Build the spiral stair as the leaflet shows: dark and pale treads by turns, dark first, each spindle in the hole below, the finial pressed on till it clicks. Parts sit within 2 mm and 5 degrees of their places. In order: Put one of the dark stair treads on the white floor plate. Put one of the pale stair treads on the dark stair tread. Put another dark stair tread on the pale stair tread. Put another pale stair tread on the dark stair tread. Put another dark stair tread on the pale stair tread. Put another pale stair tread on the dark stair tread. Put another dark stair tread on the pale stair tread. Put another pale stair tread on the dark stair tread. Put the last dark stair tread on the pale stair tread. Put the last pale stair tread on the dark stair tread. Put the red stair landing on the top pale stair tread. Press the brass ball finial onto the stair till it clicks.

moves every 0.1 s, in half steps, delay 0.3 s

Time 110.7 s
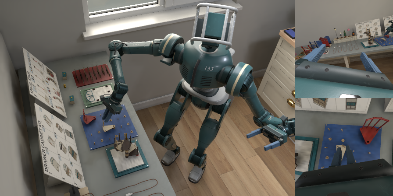C547 R450840521458583465435499576015e463783614 L633785454409507460466541585110e677834529

hold
hold
R501500502500500500485
hold
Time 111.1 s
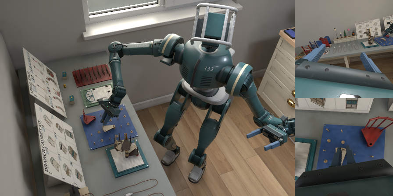C547 R448842520458583465435500576015e463784613 L633785454409507460466541585110e677834529

R500500500
hold
hold
hold
hold
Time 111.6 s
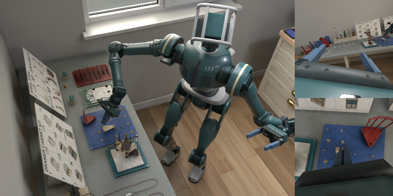C547 R449842520458583465435500576003e463784613 L633785454409507460466541585110e677834529

hold
R500494500
R500482500
R500466500
R500450500
R499434498500494500500
R501426497499484498500
